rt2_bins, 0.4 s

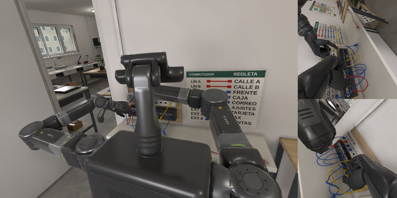R 507 236 1053, 24 -1 -97, 78 60 18, 17, tips 15 34 124, 15 91 125, 7 43 74, -10 40 65, -21 38 60. L 459 372 1025, 61 22 -76, -34 94 0, 9, tips 15 -30 124, 15 -64 125, 7 -44 75, -10 -40 66, -21 -39 60. Base. Camera -254 -143 1456, 84 40 -36, 40 -91 -10

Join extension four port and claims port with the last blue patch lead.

0 130 109 104 119 135 167 228 128 128 128 129 114 128 128 128 128 128 128 128 128 128 128 128 128 128 128 128 128 231 128 128 128 128 128 128 128 128 128 128 128 128 128 128 128 128 128 128
